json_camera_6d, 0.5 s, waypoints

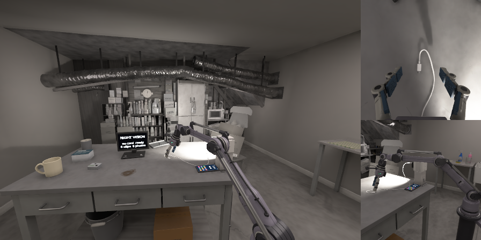R -82 267 953, -32 89 32, 47 -14 87, 88. Camera 465, 0 -99 -17
{"arm": {"position": [-0.082, 0.267, 0.953], "rotation": [-0.824, -0.425, 0.375, 0.470, -0.144, 0.871], "gripper": 0.088}}

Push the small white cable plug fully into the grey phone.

{"arm": {"position": [-0.084, 0.272, 0.952], "rotation": [-0.823, -0.425, 0.376, 0.472, -0.145, 0.870], "gripper": 0.048}}
